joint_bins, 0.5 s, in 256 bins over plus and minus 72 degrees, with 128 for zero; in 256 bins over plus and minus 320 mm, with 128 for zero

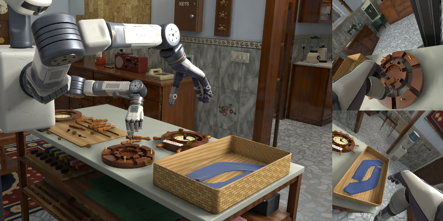R joints 27 119 -17 116 107 -53 18, 435 -449 353, 0 0 -100, 100 0 0, 96, tips 15 -12 123, 21 106 124, 4 106 125, -13 107 122, -28 104 102. L joints 64 24 -70 81 103 -85 -78, 496 31 83, 0 -3 -100, 62 78 -2, 2, tips 15 -35 124, 16 -60 125, 7 -45 63, -10 -42 56, -22 -42 51. Torso joints 712. Base. Camera -231 -1323 599, 54 80 -25, 83 -55 3

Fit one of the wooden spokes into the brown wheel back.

127 128 129 128 128 128 129 255 128 128 128 128 128 128 128 128 128 128 128 128 128 128 128 134 95 122 96 127 116 103 0 128 128 128 128 128 128 128 128 128 128 128 128 128 128 128 128 128 128 128
